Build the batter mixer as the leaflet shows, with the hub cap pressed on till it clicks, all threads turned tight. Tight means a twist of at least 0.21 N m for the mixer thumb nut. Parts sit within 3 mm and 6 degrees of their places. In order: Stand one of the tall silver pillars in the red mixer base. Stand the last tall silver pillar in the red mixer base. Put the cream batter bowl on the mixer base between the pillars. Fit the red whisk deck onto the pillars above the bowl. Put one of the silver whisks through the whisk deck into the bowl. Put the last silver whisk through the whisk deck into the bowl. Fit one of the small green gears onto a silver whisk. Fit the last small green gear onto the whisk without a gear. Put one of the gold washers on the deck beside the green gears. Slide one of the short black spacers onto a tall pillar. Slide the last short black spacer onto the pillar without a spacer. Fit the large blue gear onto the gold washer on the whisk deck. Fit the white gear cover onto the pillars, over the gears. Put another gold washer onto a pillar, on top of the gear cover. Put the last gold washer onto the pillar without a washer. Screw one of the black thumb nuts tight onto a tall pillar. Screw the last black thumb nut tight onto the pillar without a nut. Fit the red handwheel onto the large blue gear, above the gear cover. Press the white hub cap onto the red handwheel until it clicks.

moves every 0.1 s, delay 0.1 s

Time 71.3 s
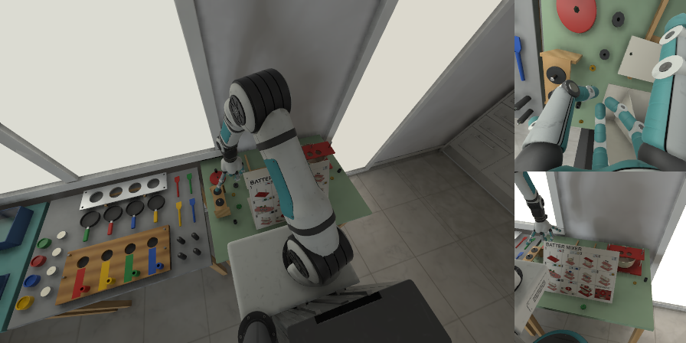C556 R465703376500600500593500463012t500485644i610464631m508511644r492511644l392465634e498558325

R458506479500490501500l496499496
R467511484500492501500l496499496
R480517490m501501500
R492519495500498500500
R499513498
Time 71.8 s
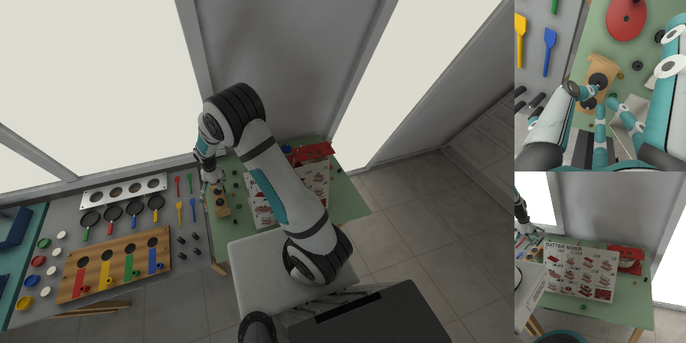C556 R447709367500600500597500476022t500481647i612464629m511515647r489515647l392465633e488564324

R501504499
R501500499500500501500
hold
hold
hold
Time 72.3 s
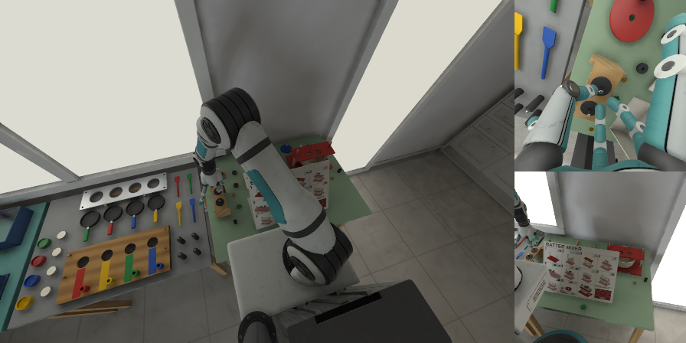C556 R447711367500600500597500477022t500481647i612464629m511515647r489515647l392465633e487565324

hold
hold
R503499500
hold
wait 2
R502505498
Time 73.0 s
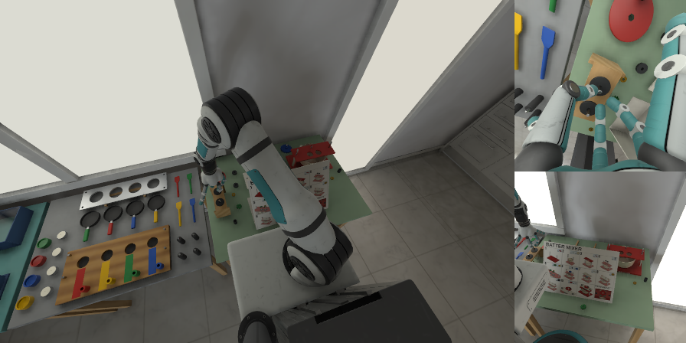C556 R447711367500600500597500477022t500481647i612464629m511515647r489515647l392465633e487565324

R502512498500499500500
R502517498
R501516499
R501511499
hold
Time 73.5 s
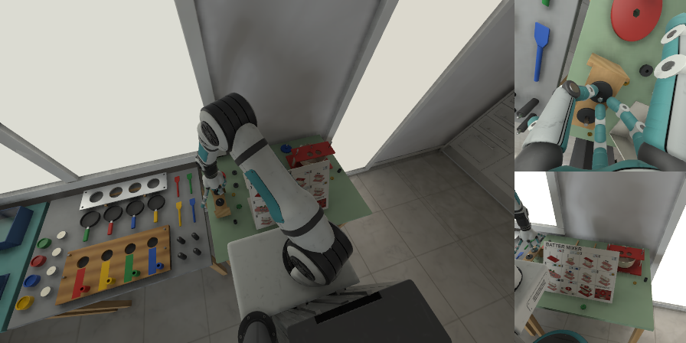C556 R447719367500600500598500478022t500481647i612464629m511515647r489515647l392465633e485570327

R501500499
hold
hold
Rt500504500m498497500r502497500
Rt500506500m497496500r503496500
Rm497496500r503496500
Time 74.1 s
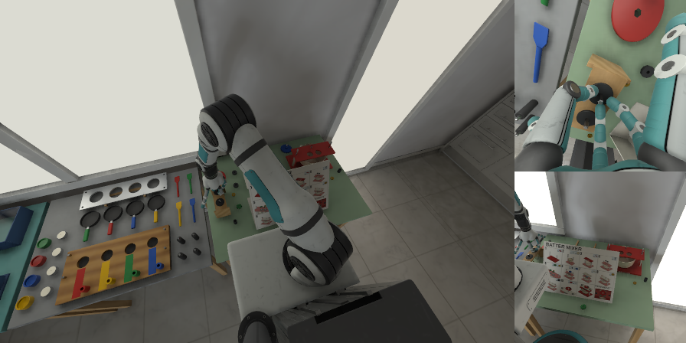C556 R447719367500600500598500478018t500484647i612464629m510514647r490514647l392465633e485570327

Rt500506500m497496500r503496500
Rt500506500m497496500r503496500
Rt500506500m497495500r503495500
Rt500506499m496495499r504495499
Rt500502499m498498499r502497500
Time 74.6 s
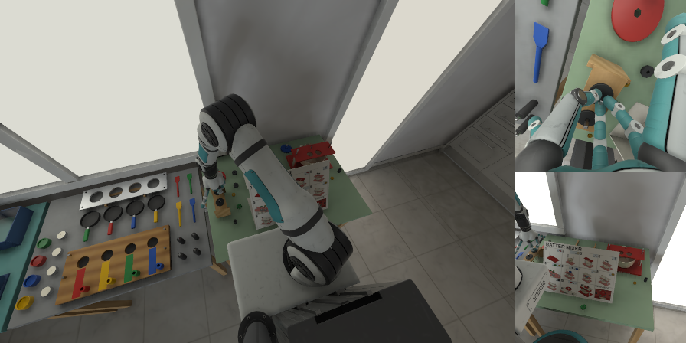C556 R447719367500600500598500478006t500490648i612464629m507510648r493509648l392465633e485570327

Rt500507496i499500501m496495496r504496496l497499497
Rt500512492i494502505m493491493r506492493l499500500
Rt500515490m492489491r508490491l503501502
Rt500510494i494502505m494492494r505493495l505502504
R502493500i494502505l506502505
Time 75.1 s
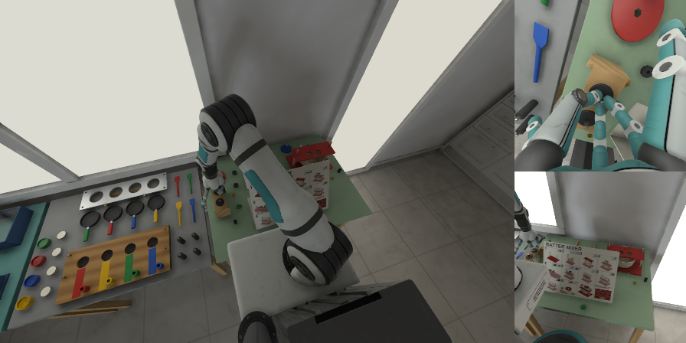C556 R447719367500600500598500478004t500492646i607465634m507509647r494508647l394466635e485570327

R502484499i494502505l506502504
R501470499i494502504l506502504
R500457499i494502504
R502449500i493502504l506502504
R504447501i493502504m493491494r506493495l506502504
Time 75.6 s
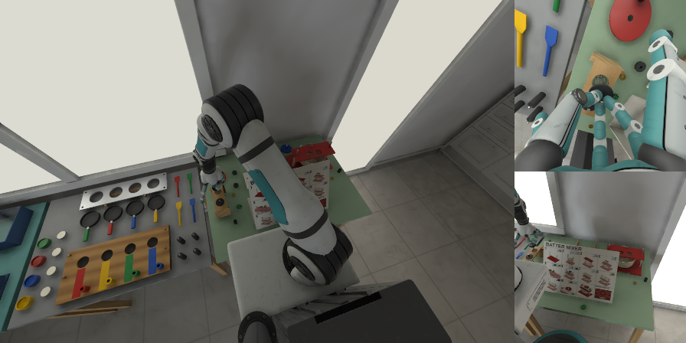C556 R447702367500600500598500478004t500492647i598468640m507509647r494508647l402468641e491559321

R509451503499499500500t500511493i493502504m492490493r507492494
R517458507499498500500t500512493i494502503r508492494l502501501
R528467511500497499500t500513492m491489492r508491493
R537474516500496499500i497501501
R544481519500495500500l501500500
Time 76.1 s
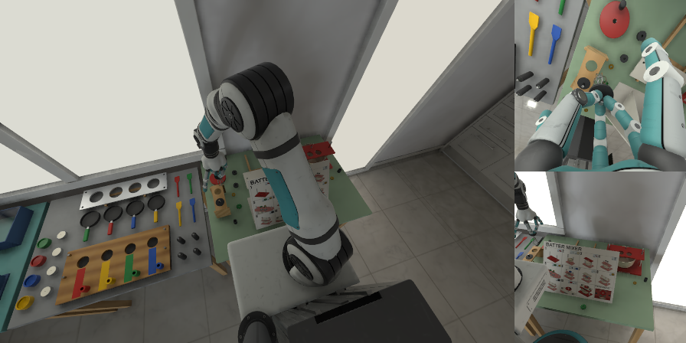C556 R458682372500600500598500482004t500492646i590471645m507509647r494508647l407470644e503547315

R549487521500494500500t500511493m492490493r507492494l502500501
R552493522500494500500t500509495m493492494r506494495l502500501
R552497522500494500500l503501501
R552498523500495500500l502501500
R552498522500495499500t500510494m493491494r507493495l501501500
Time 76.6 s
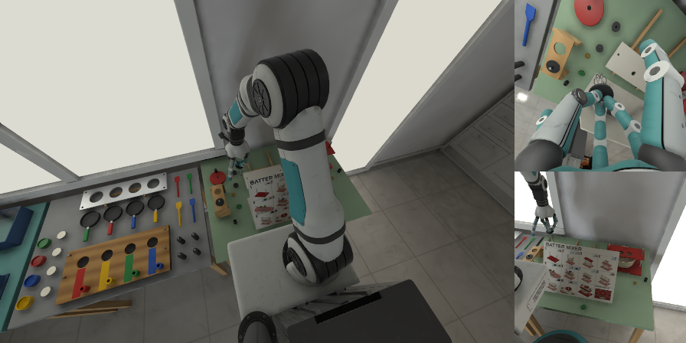C556 R484679384499600500600501493004t500492647i589471645m507509647r494508646l410471645e515544318

R552499522500494499500t500509495r506494496l501500500
R552499522501494499500t500510494r507493495
R552499523501494500500t500509494m493492494r506494495
R552498523501494500500t500510494m492491494r507493495
R552499522500494500500t500509495m493492494r506494495
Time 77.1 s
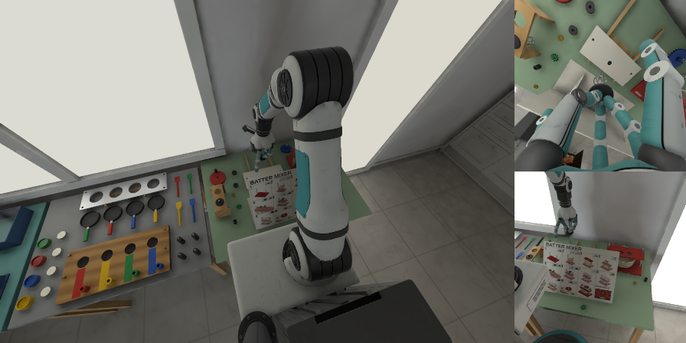C556 R512678396499600500600501504004t500492646i589471645m507509647r494508647l411471645e526545323

R552499522500495499500m493491494
R552499522500495499500
R552498522501494500500t500510494m492491493r506493495
R552498522501494500500t500509495m493492494r506494496
R552499522500494499500
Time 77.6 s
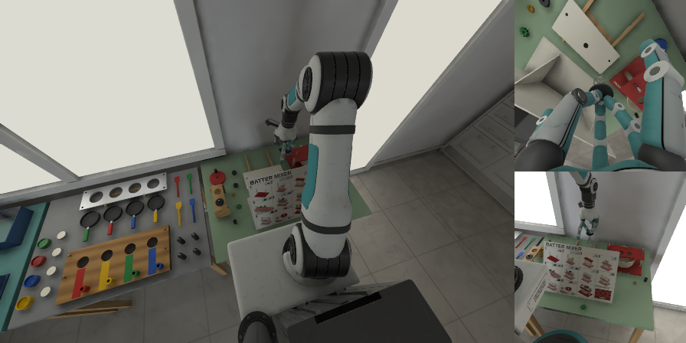C556 R539678408499600500599501514004t500491647i589471645m507509647r494508647l411471645e537550329

R551499522500494499500t500510494r506494495
R551499522500495500500t500509495
R551498522501495500500
R551499522501494499500r506494496
R547502520500494499500
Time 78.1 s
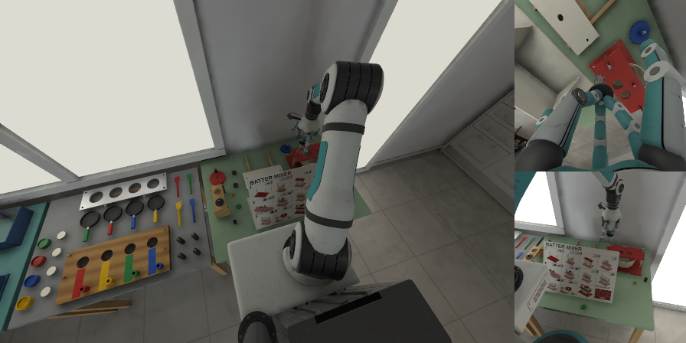C556 R566678420499600500597501525004t500491647i589471645m507509647r494508646l411471645e549559337

R540507517500495500500
R529512512
R516517506501499499500
R506515502
R501508500
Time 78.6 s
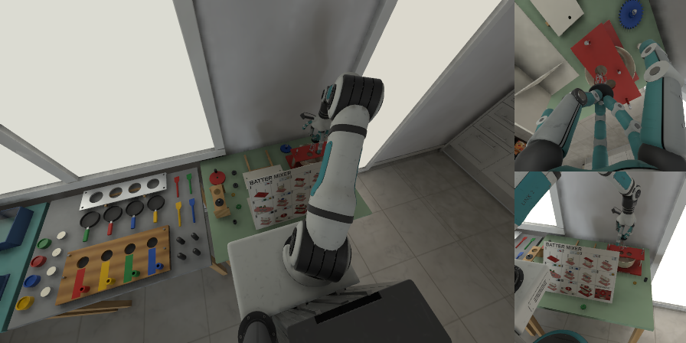C556 R580685426500600500595500530004t500491647i589471645m507509647r494508647l411471645e556568342

hold
hold
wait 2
R499499499
R498499498
R498499498
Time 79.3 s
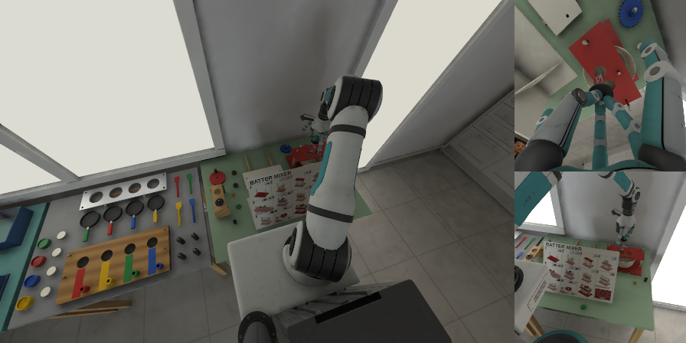C556 R579686426500600500596500530004t500491647i589471645m507509647r494508647l411471645e556568343

hold
hold
R499506498501499500500
R498513498
R498519498
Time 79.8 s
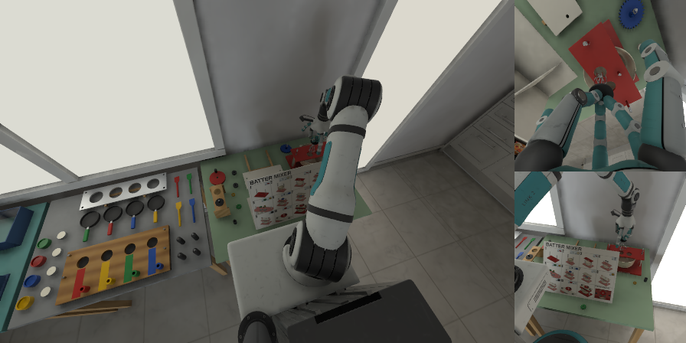C556 R579689426500600501595500530004t500491647i589471645m507509647r494508647l411471645e556569343

R499522499501500499500
R500524499
R500524499
R500524499
R500524498
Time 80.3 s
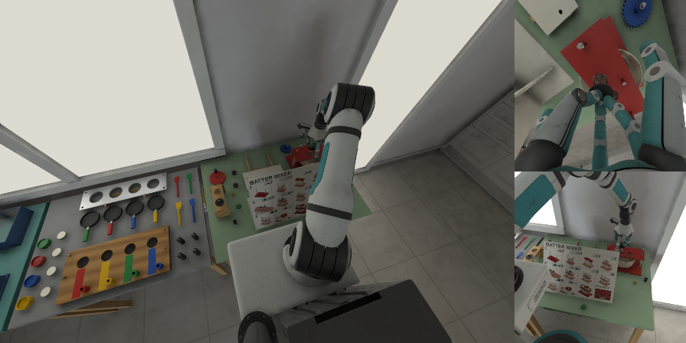C556 R579702426501600501595499530004t500491647i589471645m507509647r494508647l411471645e557576347

R500521499
R500518499
R500511499
hold
hold
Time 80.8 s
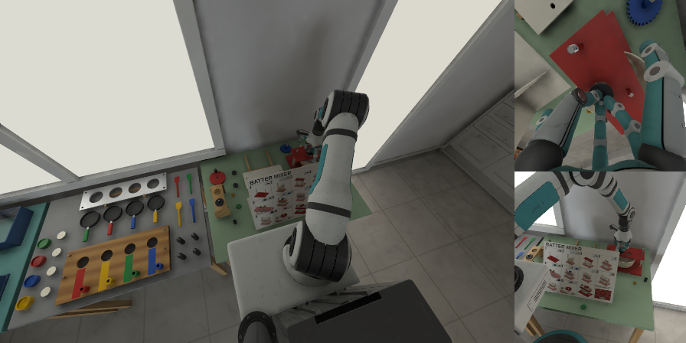C556 R579710426501600502595499530004t500491647i589471645m507509647r494508647l411471645e557581349

hold
R500500499
R500503499
R500505498
R500505498
R500504499
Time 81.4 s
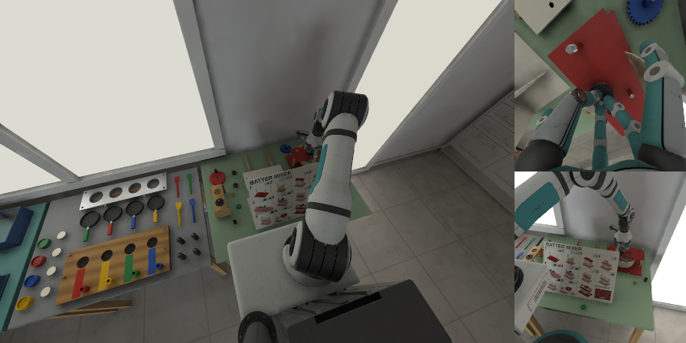C556 R579712426501600502595499530004t500491647i589471645m507509647r494508647l411471645e557583350

R499504499
R499505499t501509495m492492494
R500503499t501509495
R500499499t501510495r506493495
Rt501511494m491490493r507492494
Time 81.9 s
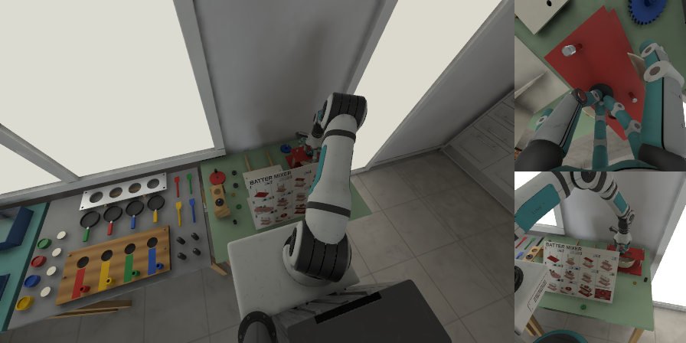C556 R579714426501600502595499530004t500491647i589471645m507509647r494508647l411471645e558584351

Rt501511494
Rt501511494
Rt501511494
Rt501511494
Rt501510494m492491493r506493494
R500499499t501505497m496495497r503496497
Rt500499500m499500500r500500501
R500498499m500501500r500501500
Rm500501500r500501500
R499493499t500500499m501501499r500501499
R499484499t500498499i502499499m501501499r499501499l498500499
R494474500t500493499i504499498m503504499r497504499l496499498
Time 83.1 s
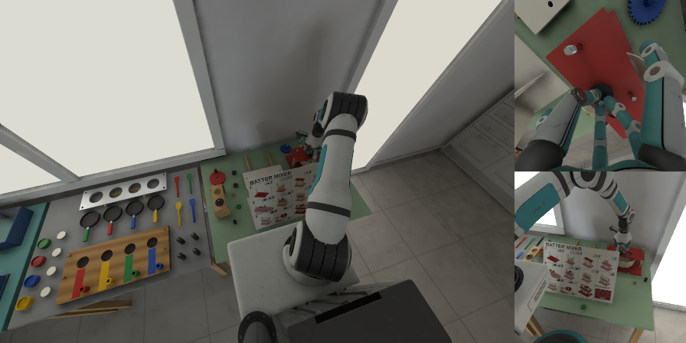C556 R579711426501600502595499530009t500489647i589471645m509511647r493510647l411471645e557581349

R487468499500499501500t500491500i514496492m504506500r495507500l488496494
R475468501500498501500i516495490m503505500r496505500l487496492
R464472501500497500500i515495490m501502500l485495490
R455480501499496500500t500499500i511496491l488496491
R450487499499496500500i507497494l490497492
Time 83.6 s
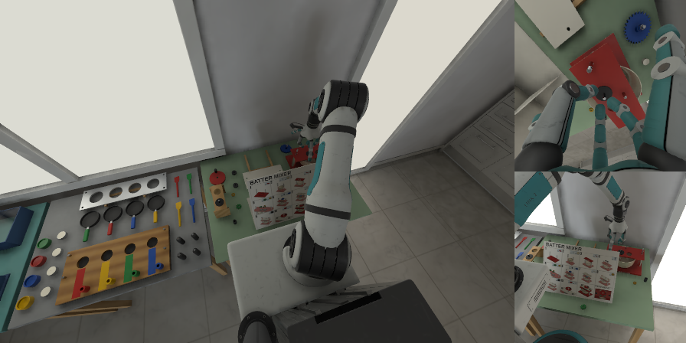C556 R564696427500600502594499534023t500481647i608465634m512516647r489515646l393465634e549571346

R447493498500495500500i505498496l494498495
R446496496500495500500
R446500493500495501500
R447502491500495501500
R448502488500495501500
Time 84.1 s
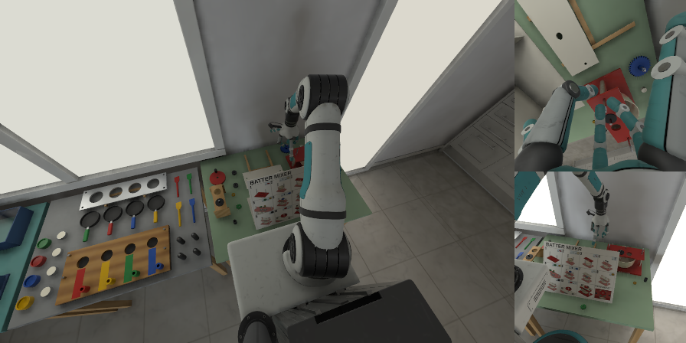C556 R536695425500600501590499543023t500481647i613463629m511515647r489515646l387463629e536567345

R448503485500495500500
R449503483500495500500
R450503481500495501500
R452503478500495501500
R453503475499494501500
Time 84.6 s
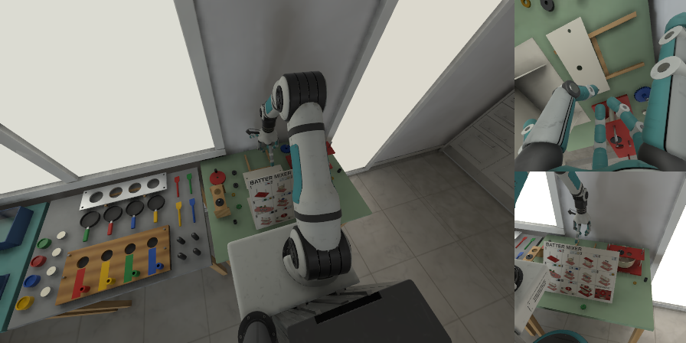C556 R508697416500600501586499551023t500481647i613463629m511515647r489515646l387463629e522564342

R454503472499494500500
R456502470500495500500
R458502467500495501500
R460503465500495501500
R462503463500495501500
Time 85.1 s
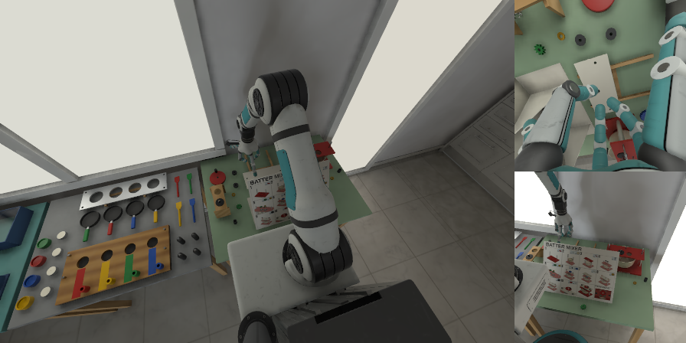C556 R485699400500600501581499559023t500481647i613463629m511515647r489515646l387463629e510561335

R463502461500494500500
R466503458499495500500
R468503457499495501500
R470503456499495501500
R472502455500495500500
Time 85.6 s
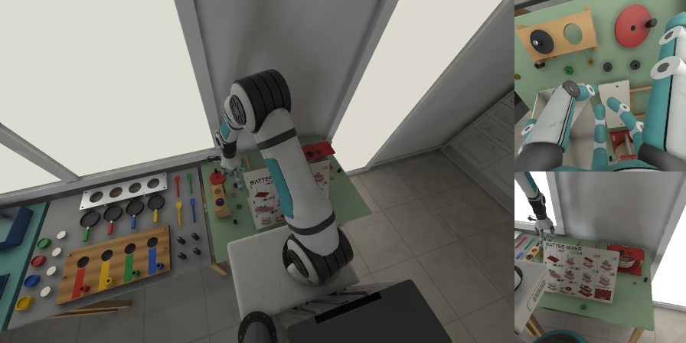C556 R466701378500600500574500567023t500481647i613463629m511515647r489515646l387463629e500557326

R474502453500495500500
R476503452499495501500
R479507456499496501500
R483511462499497500500
R489516473500498500500
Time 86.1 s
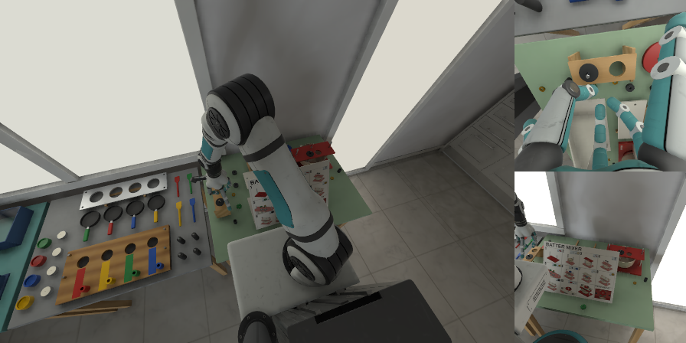C556 R453705355500600500569500572023t500481647i613463629m511515647r489515646l387463629e491555317

R495519486
R500515495
R501507499
hold
hold
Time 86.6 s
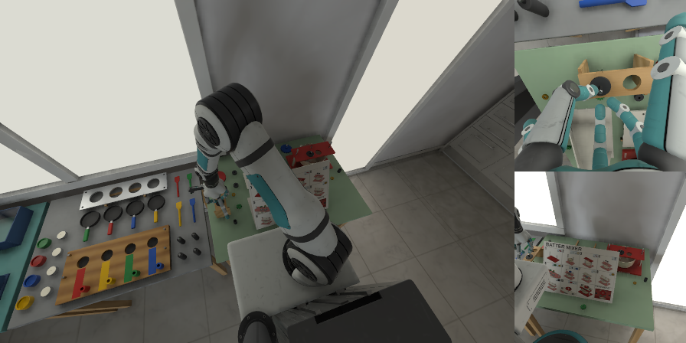C556 R451711351500600500568500573023t500481647i613463629m511515647r489515646l387463629e487559318

R501499499
hold
hold
R503500500
hold
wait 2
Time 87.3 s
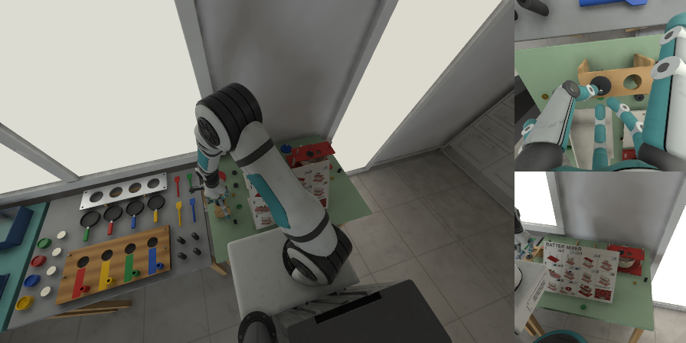C556 R452711351500600500568500573023t500481647i613463629m511515647r489515646l387463629e488559318

R501505499500499500500
R501512500
R501517500
R502517499
R502510499
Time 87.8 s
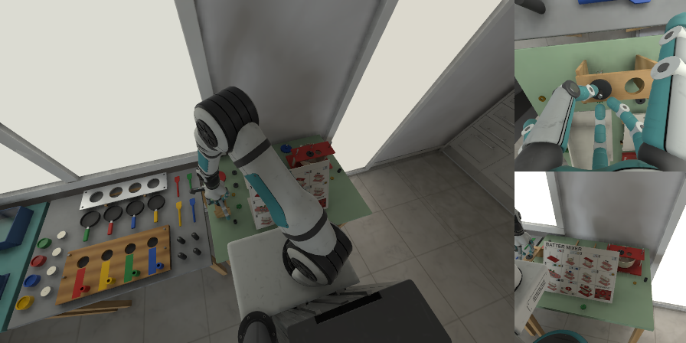C556 R452717351500600500568500574023t500481647i613463629m511515647r489515646l387463629e485564320

R501503499
hold
hold
R501499500
hold
hold
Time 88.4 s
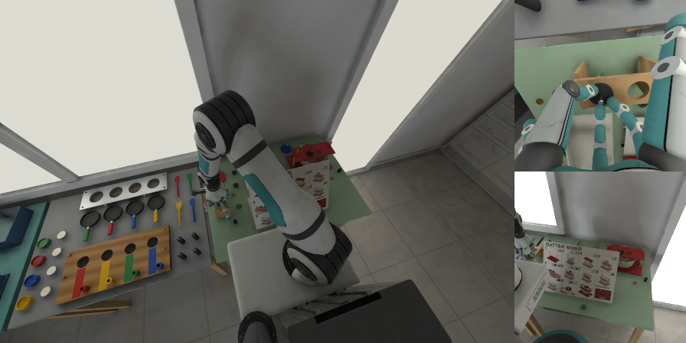C556 R452719351500600500568500574023t500481647i613463629m511515647r489515646l387463629e484564321

hold
Rt500504500m498497500r502498500
Rt500505500m497496500r503497500
Rt500505500m497496500r503497500
Rt500505500m497496500r503496500
Rt500505500m497496500r503496500
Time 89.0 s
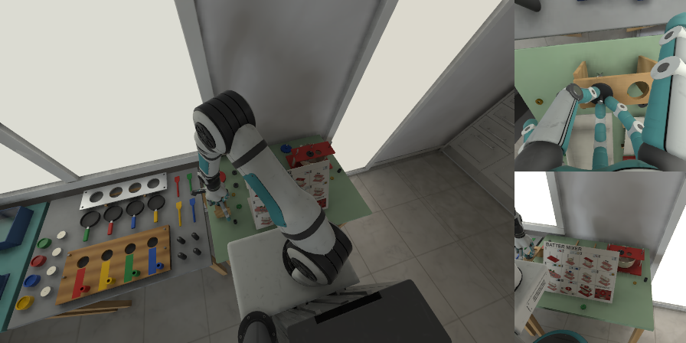C556 R452719351500600500568500574013t500486647i613463629m509512647r491512647l387463629e484564321

Rt500505500m496495500r503496500
Rt500505500m496495500r503496500
Rt500500499m499499499r503495500
Rt500504497m497496497r502497498
Rt500509494i498501502m495493494r504494495l504501504
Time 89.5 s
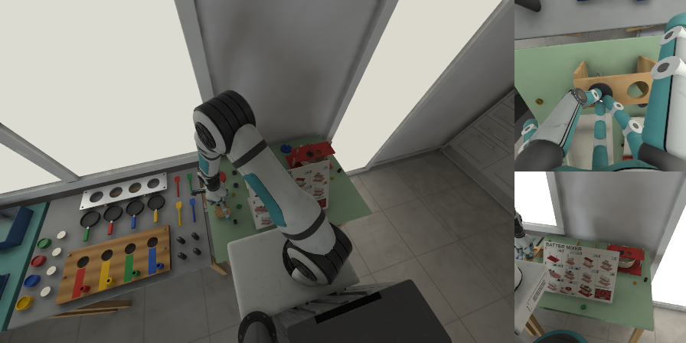C556 R452719351500600500568500574006t500489647i613463629m507509647r494509648l387463629e484564321

Rt500513492i494502505m493491493r506493493l506502505
Rt500510494i493503506m494493495r505494495l506502505
R501494499i494502505m495493496l506502505
R501485499t500509495i494502505l506502505
R501471499i494502505m495492495l506502505
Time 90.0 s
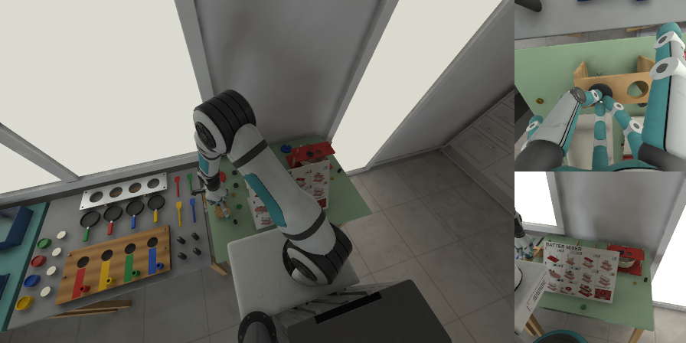C556 R452717351500600500568500574004t500491646i605466636m506508647r494509646l395466636e486562320

R502456499i494502504r505493495l506502504
R503448500t500510495i496501503l505502503
R503447501t500511494m494492494l504501502
R507450503t500512493i497501502m493491494r507492494l505502503
R513455506t500513492i499500500m493490493r507491493l506502503
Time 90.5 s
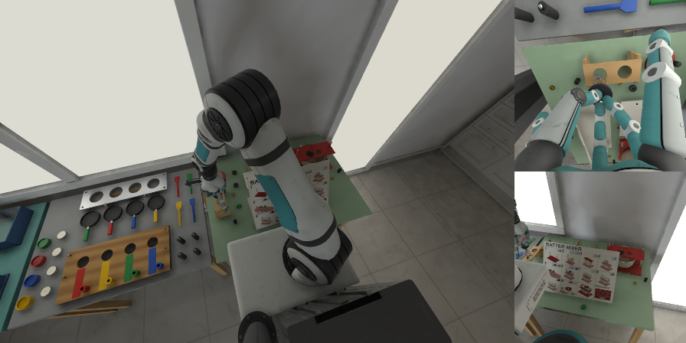C556 R453691352500600501568500574004t500491646i599468641m506508647r493509646l403469641e497547310

R521461511
R529467515i499500500l504501502
R536474519i496501502l504501502
R542480523i495502503
R546485525i495502503
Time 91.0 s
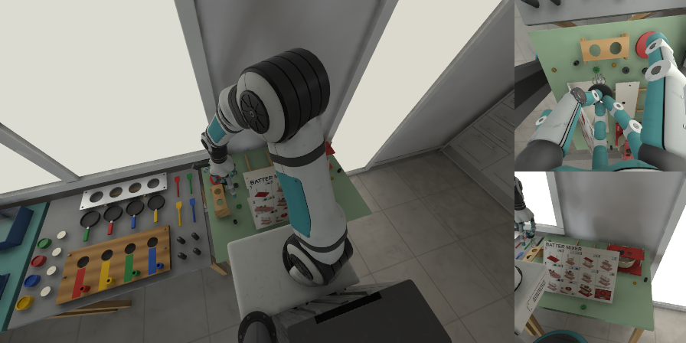C556 R469675361500600500568500573004t500491646i595469642m506508647r494509646l410471645e511539305

R549490526
R550494526
R550497527
R549499527
R549499527
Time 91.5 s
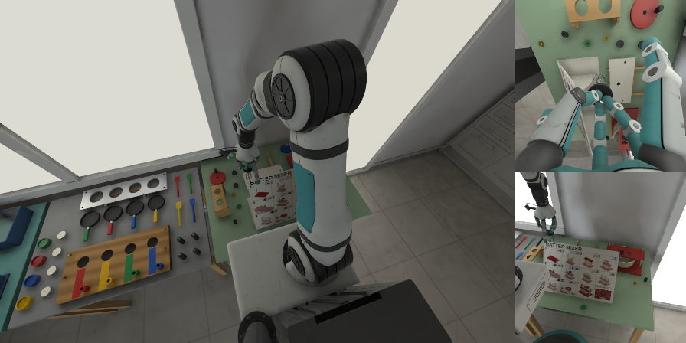C556 R494673375499600500568500574004t500491646i592470644m506508647r494509646l411471645e521538309

R550499527
R550499527
R550500526
R550499527
R550499527
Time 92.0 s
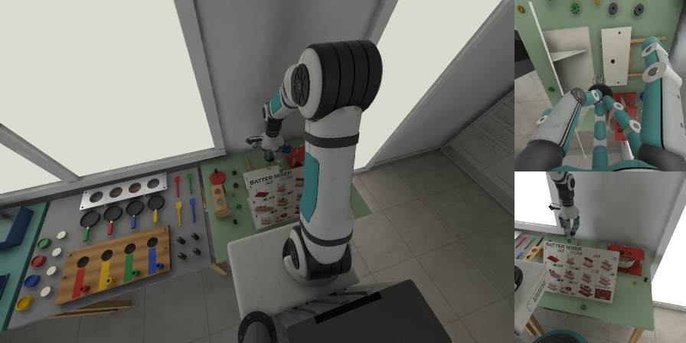C556 R520673390499600500568500574004t500491646i592470644m506508647r494509646l411471645e530540316

R549499527
R549500526
R549500526
R549499527
R549499527
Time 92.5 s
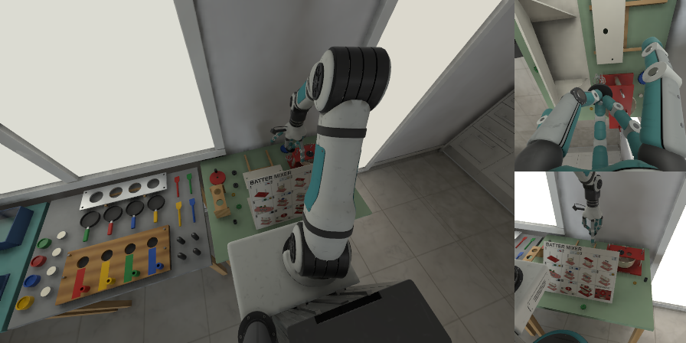C556 R546673404500600500568500574004t500491646i592470644m506508647r494509646l411471645e540546325

R549499526
R549499526
R549499526
R549499527
R548501526
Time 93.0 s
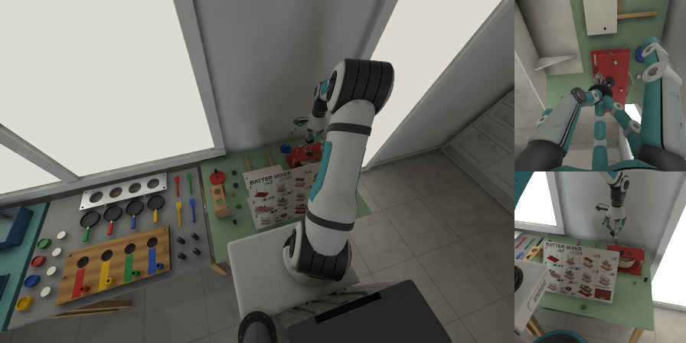C556 R572673419500600500568501574004t500491646i592470644m506508647r493509646l411471645e551557335

R546505525
R539511521
R530518516
R519522510
R510523505
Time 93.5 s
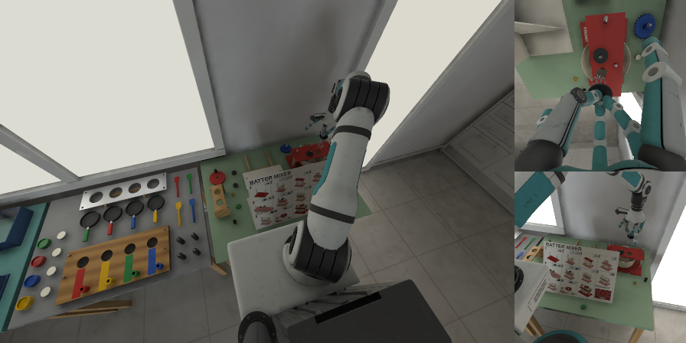C556 R591681429499600500568501574004t500491646i592470644m506508647r493509646l411471645e561572343

R503518501
R500509499
Ri499500500r508491493
hold
R499499499
